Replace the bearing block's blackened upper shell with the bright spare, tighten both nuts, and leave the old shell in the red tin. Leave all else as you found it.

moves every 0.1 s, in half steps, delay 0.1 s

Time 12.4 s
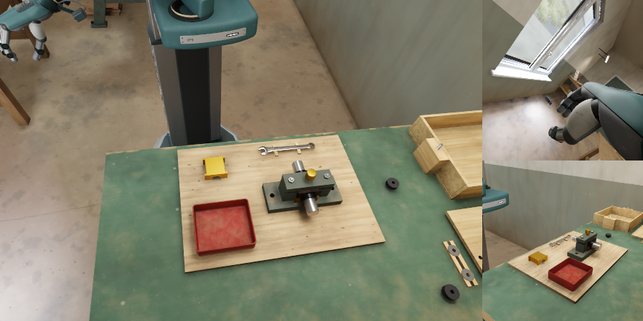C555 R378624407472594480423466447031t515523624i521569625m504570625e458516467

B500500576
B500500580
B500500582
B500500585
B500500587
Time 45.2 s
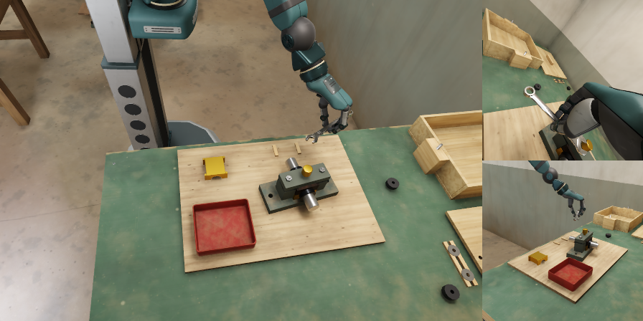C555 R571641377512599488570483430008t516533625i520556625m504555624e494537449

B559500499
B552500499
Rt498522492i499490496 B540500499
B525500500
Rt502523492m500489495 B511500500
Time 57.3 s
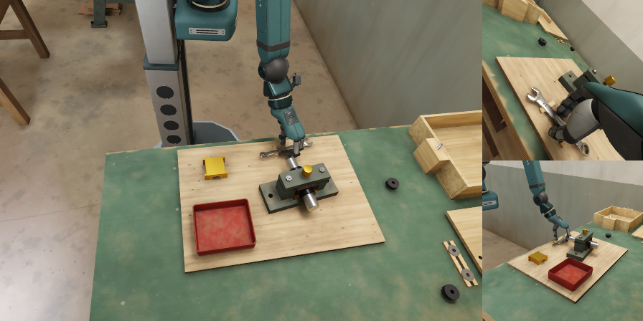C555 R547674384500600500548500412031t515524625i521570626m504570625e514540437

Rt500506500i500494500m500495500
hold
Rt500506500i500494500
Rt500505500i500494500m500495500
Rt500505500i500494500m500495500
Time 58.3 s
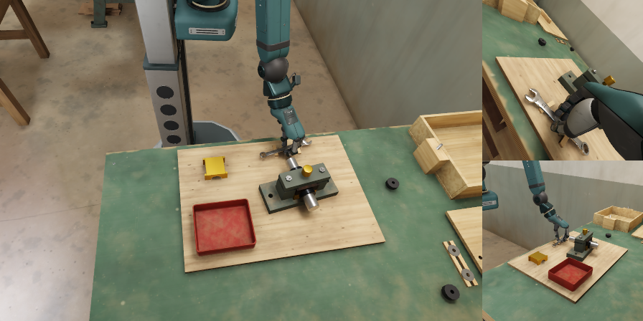C555 R547674384500600499548499412011t515532625i521559626m504558625e513540438

Rt500507499i500494499m500500499
Rt501516496i499489497m500498498
Rt502523492i499485495m500496497
Rt502523491i499485494m500494497
Rt503522492m501493497
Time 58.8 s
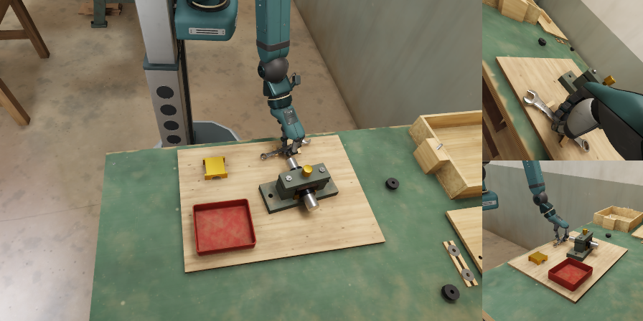C555 R547674384500600499548499412008t515534624i521558626m504558625e513540438

Rt503521492
Ri498485494
hold
hold
R500496500
R500490500
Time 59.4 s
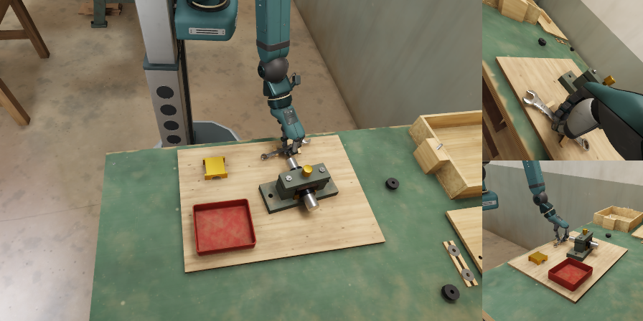C555 R547674384500600499548499412008t515535624i521557625m505558625e513540438

R500482500
R500478502t502513495i499491497m500496498
R500460500t502514495
R500444500t502515494i500491496
R500428502t502514495i500490496m500497499
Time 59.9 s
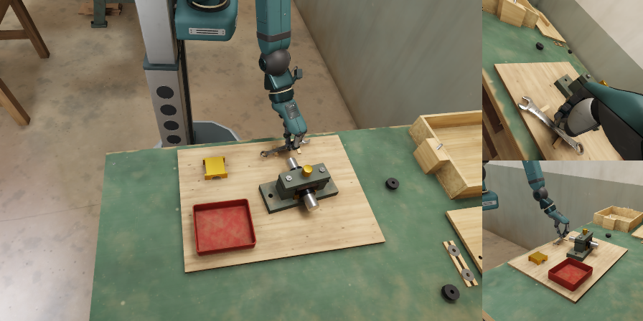C555 R547667384500600499548499412000t515543622i520552624m505553623e512537441

R500416498
R503426492t501498502i500499501m499500502
R503460492t501498502m499499502
Rt501499502m499498502
Rt501503499i499496499m500500499
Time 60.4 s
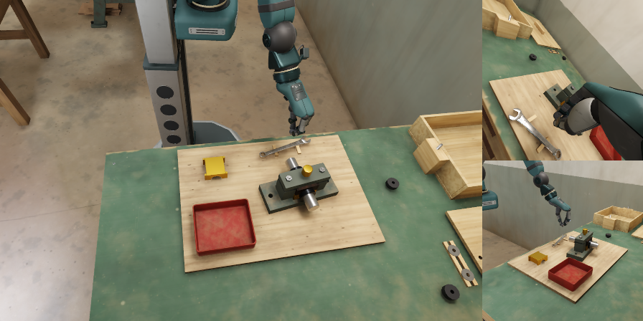C555 R547652383500600499548499412000t515541624i522552625m504552625e506527451

Rt502513495i499490496m500497498
Rm501497498
R500500500t501508497i499495498m501500500
Rt501494500i500507500m500509501
Rt500482501i500516501m500514501
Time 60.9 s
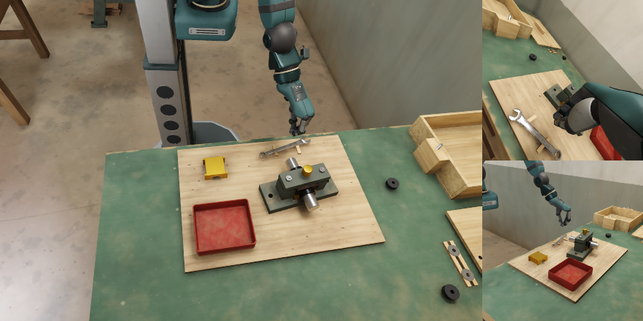C555 R547652383500600499548499412000t514543623i522551625m505551624e506528451

Rt500480501i501519501m499518501
Ri500514501m500512501
Rt500493500i499506499
Rm500502500
Rt501500500
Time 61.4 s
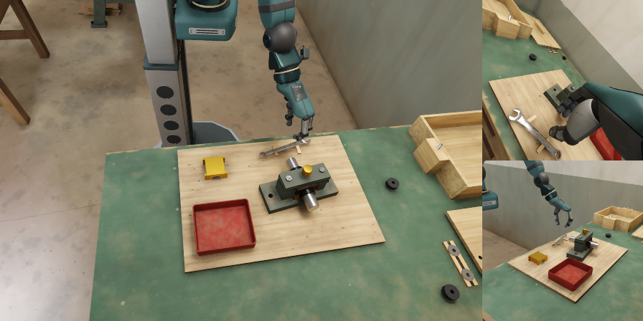C555 R547652383500600499548499412031t514524624i521569626m504569626e506528451

hold
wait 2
R497522504
R497544506
R497564508
R497572508
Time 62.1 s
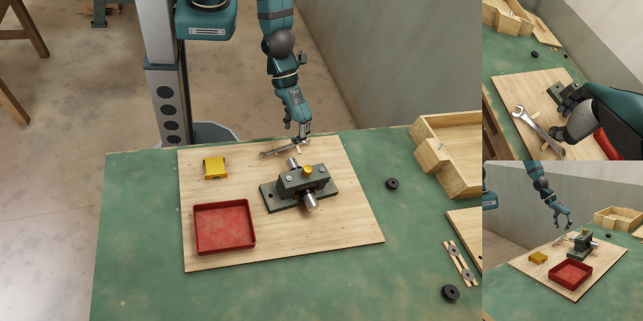C555 R547658384500600500548499412031t515524624i521569625m504570625e507529449

R495570507
R495560505
R497546504
R500534502
R500518502
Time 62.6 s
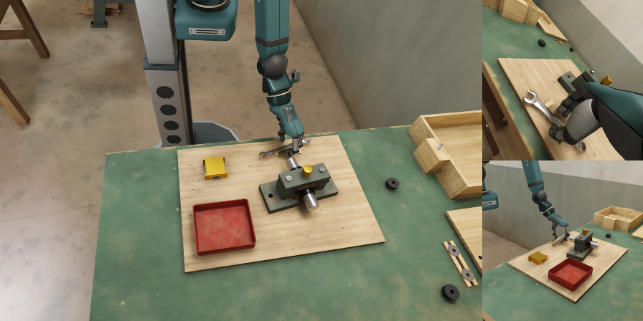C555 R546673385500600500548500412031t515524624i521569625m504570625e513539439

hold
hold
Rt500504500i500496500m500495500
hold
Rt500504500m500495500
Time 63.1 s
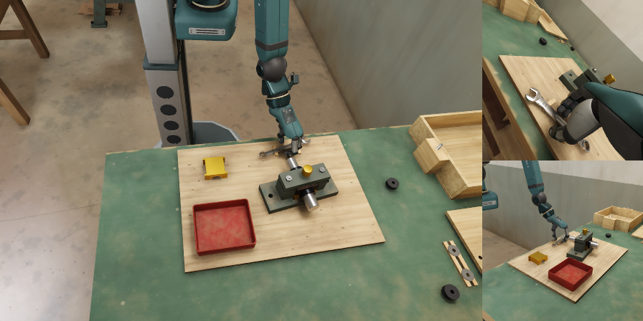C555 R546675385500600499548499412028t515525624i521568625m504568625e513540438

R500500500t500504500i500496500m500495500
Ri500496500m500495500
Rt500503500m500495500
Rt500503500i500496500m500495500
Rt500504500i500496500m500495500
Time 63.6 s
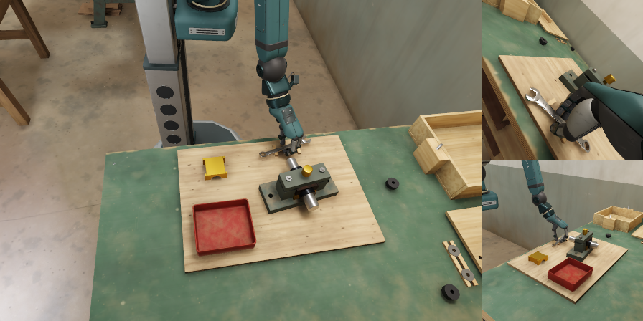C555 R546675385500600499548499412016t516530624i521562625m504560626e513540438

Ri500496500m500494499
Rt500504500i500496500m500494499
Rt500503499i500499499m500498499
Rt501511496i500494497m500497498
Rt501519493i499490496m500495497
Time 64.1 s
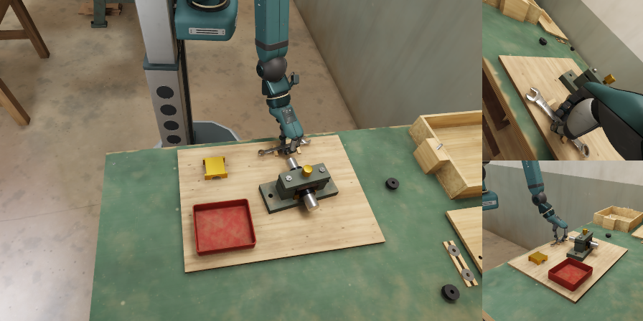C555 R546674385500600499548499412011t516532625i521559625m504556626e513540438

Rt502520493i499488496m501494497
Rt501519493m501493497
hold
hold
R500498500m500492496
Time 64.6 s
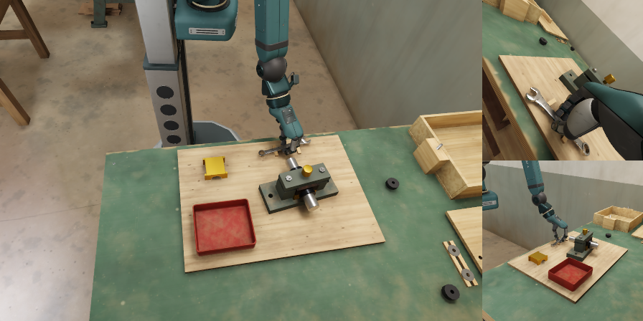C555 R546675385500600499548499412008t516535624i520558625m504557625e513540438

hold
R500494500
R500490500
R500482500
R500474500
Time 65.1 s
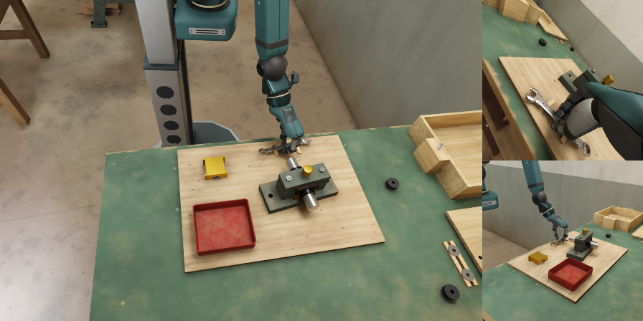C555 R546673385500600499548499412008t516535624i520558625m504556625e513540438

R500458500
R500440500
R500418500
R496404499
R477406490500506500500
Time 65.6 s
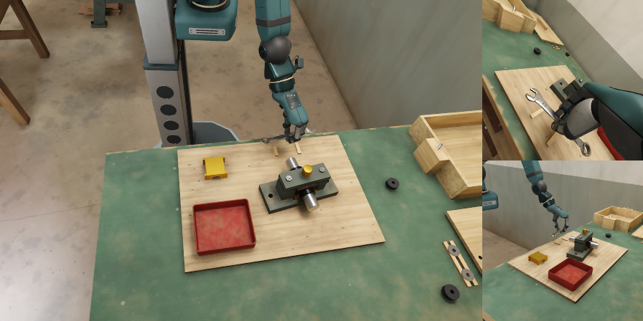C555 R546658385500600499548499412008t516535624i520558625m504556625e508531446

R455420477498512498500
R429450463494518497500
R410476453492522497500
R401492450492524497500
R397494447490526498500
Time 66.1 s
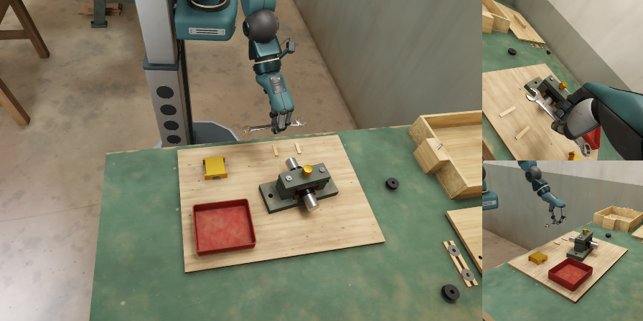C555 R531644377502600495535495406008t516535624i520558625m504556625e498523456

R395496449490526498500
R395496449490526498500
R395496449490524498500
R395494447490524500500
R397494449490522500500
